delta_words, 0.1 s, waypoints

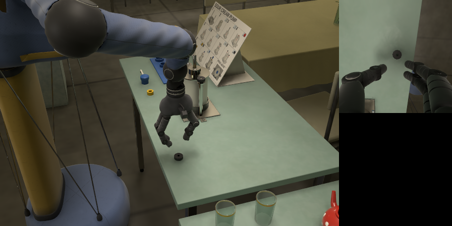R 3 799 1060, 0 100 1, -96 0 -27, 44, tips 0 -34 176, 15 33 178, -15 33 178. Base. Camera 876, -2 55 84, 100 3 0

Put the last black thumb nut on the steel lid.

R left 5 down 23 near 14 cw 1 close 1t500499500i500500500m500500500 B501500500
